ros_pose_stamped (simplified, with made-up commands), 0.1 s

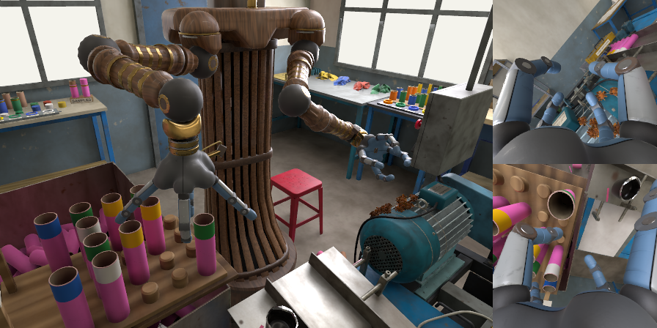R 732 -516 1144, 0 -3 -100, 94 -35 1, 69, tips 0 -44 179, 144 0 160, 0 44 179, -146 0 157. L 644 245 1085, 97 -26 0, -26 -97 0, 79, tips 0 50 179, 49 0 179, 0 -49 179, -49 0 179. Base. Camera 1321 -666 1598, -80 40 -45, 44 90 1
right_pose: {position: {x: 0.7323, y: -0.5159, z: 1.1440}, orientation: {x: 0.823, y: 0.568, z: -0.008, w: 0.010}}
right_gripper: {position: 0.0692}
right_thumb: {thumb_x: 0.0000, thumb_y: -0.0445, thumb_z: 0.1786}
right_index: {index_x: 0.1438, index_y: 0.0001, index_z: 0.1596}
right_middle: {middle_x: -0.0004, middle_y: 0.0443, middle_z: 0.1788}
right_ring: {ring_x: -0.1456, ring_y: 0.0003, ring_z: 0.1575}
left_pose: {position: {x: 0.6441, y: 0.2454, z: 1.0852}, orientation: {x: 0.701, y: -0.092, z: 0.701, w: 0.091}}
left_gripper: {position: 0.0794}
left_thumb: {thumb_x: 0.0000, thumb_y: 0.0496, thumb_z: 0.1792}
left_index: {index_x: 0.0492, index_y: 0.0000, index_z: 0.1787}
left_middle: {middle_x: 0.0000, middle_y: -0.0494, middle_z: 0.1786}
left_ring: {ring_x: -0.0494, ring_y: 0.0000, ring_z: 0.1786}
base: {forward: 0.0000, left: 0.0000, turn_left: 0.000}

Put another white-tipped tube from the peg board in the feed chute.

right_pose: {position: {x: 0.7284, y: -0.5693, z: 1.1424}, orientation: {x: 0.833, y: 0.554, z: -0.005, w: 0.006}}
right_gripper: {position: 0.0693}
right_thumb: {thumb_x: 0.0000, thumb_y: -0.0441, thumb_z: 0.1786}
right_index: {index_x: 0.1464, index_y: 0.0001, index_z: 0.1571}
right_middle: {middle_x: -0.0004, middle_y: 0.0439, middle_z: 0.1787}
right_ring: {ring_x: -0.1457, ring_y: 0.0003, ring_z: 0.1574}
left_pose: {position: {x: 0.6441, y: 0.2455, z: 1.0849}, orientation: {x: 0.701, y: -0.092, z: 0.701, w: 0.091}}
left_gripper: {position: 0.0791}
left_index: {index_x: 0.0496, index_y: 0.0000, index_z: 0.1788}
left_middle: {middle_x: 0.0000, middle_y: -0.0493, middle_z: 0.1787}
left_ring: {ring_x: -0.0493, ring_y: 0.0000, ring_z: 0.1787}
